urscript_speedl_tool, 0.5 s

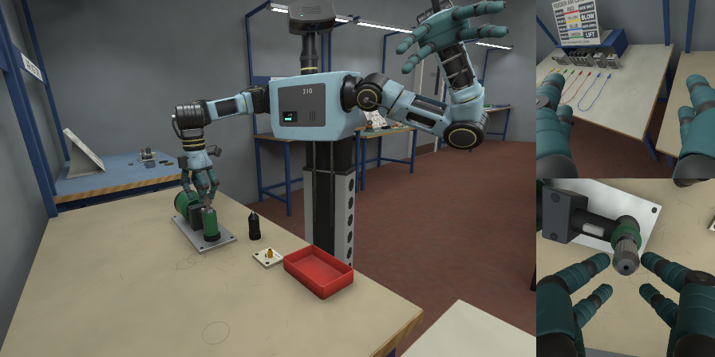R -208 241 710, 0 100 1, 79 0 -61, 28, tips 18 -22 131, 19 22 131, -19 22 131, -19 -22 131. L 307 -83 488, -41 34 -85, -81 30 51, 112, tips 19 66 131, 19 -66 131, -19 -66 131, -19 66 131. Base. Camera 399, -2 27 96, 100 6 0

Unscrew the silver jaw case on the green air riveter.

speedl(in_tool([0.020, -0.033, 0.000, 0.00, 0.00, 2.18]), a=5) # right
rq_move(190) # right
set_thumb([0.000, 0.000, 0.000]) # right
set_index([0.000, 0.000, 0.000]) # right
set_middle([0.000, 0.000, 0.000]) # right
set_ring([0.000, 0.000, 0.000]) # right
speedl(in_tool([0.000, 0.000, 0.000, 0.00, 0.00, 0.00]), a=5) # left
rq_move(0) # left
set_thumb([0.000, 0.000, 0.000]) # left
set_index([0.000, 0.000, 0.000]) # left
set_middle([0.000, 0.000, 0.000]) # left
set_ring([0.000, 0.000, 0.000]) # left
set_base([0.000, 0.000, 0.000])
